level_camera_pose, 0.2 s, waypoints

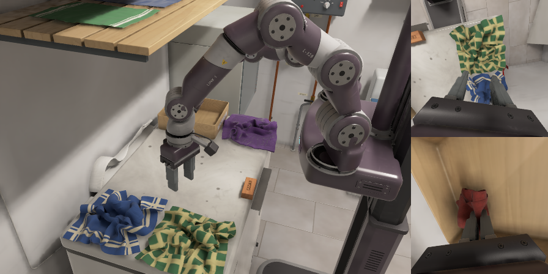R -87 767 1346, -39 91 13, 86 41 -30, 11. L -51 582 691, 0 100 0, -64 0 -77, 50. Base. Camera 812, 1 54 84, 100 -2 0
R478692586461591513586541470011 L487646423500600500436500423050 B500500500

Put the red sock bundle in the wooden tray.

R478692587461591513586541470007
